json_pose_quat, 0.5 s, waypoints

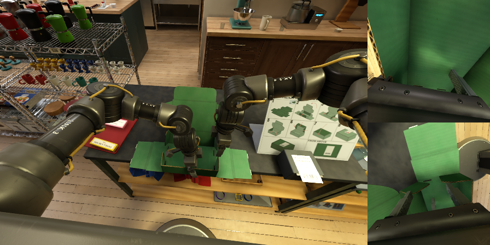R 478 -110 99, 3 0 -100, -100 0 -3, 85. L 423 -16 15, 3 -23 -97, 100 0 3, 108. Base. Camera 123 8 652, 64 6 -76, 10 -100 0
{"right": {"position": [0.478, -0.110, 0.099], "rotation": [0.014, -0.706, 0.708, -0.010], "gripper": 0.085}, "left": {"position": [0.423, -0.016, 0.015], "rotation": [0.090, 0.702, 0.703, -0.071], "gripper": 0.108}, "base": [0.000, 0.000, 0.000]}

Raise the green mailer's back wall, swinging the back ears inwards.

{"right": {"position": [0.448, -0.111, 0.082], "rotation": [0.001, -0.707, 0.708, 0.001]}, "left": {"position": [0.425, -0.015, 0.007], "rotation": [0.078, 0.702, 0.703, -0.082]}}
